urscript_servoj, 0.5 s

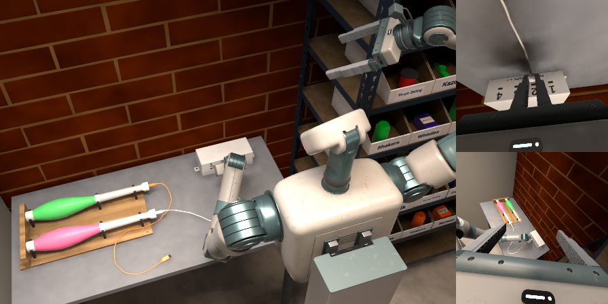R joints 14 132 55 122 -32 53 11, 315 -111 869, 58 59 -56, 77 -62 16, 128. L joints 23 4 -29 86 -2 -73 30, 714 99 53, 59 0 -81, 0 100 -1, 16. Torso joints 924. Base. Camera -588 459 1600, 66 -19 -73, -30 -95 -2
servoj([0.2470, 2.3068, 0.9621, 2.1300, -0.5537, 0.9240, 0.1914]) # right
rq_move(0) # right
servoj([0.4080, 0.0781, -0.5041, 1.5092, -0.0385, -1.2763, 0.5272]) # left
rq_move(224) # left
set_torso([0.924])
set_base([0.000, 0.000, 0.0000])

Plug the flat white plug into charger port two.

servoj([0.4261, 0.0728, -0.5027, 1.4715, -0.0399, -1.2516, 0.5254]) # left
rq_move(255) # left
set_base([0.000, 0.000, 0.0004])
